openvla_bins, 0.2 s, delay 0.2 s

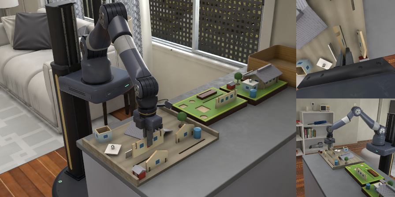R 1 162 1327, 3 90 44, 66 32 -69, 5. Base. Camera 822, -3 -89 -44

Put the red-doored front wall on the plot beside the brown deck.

146 105 146 128 128 128 0 128 128 128
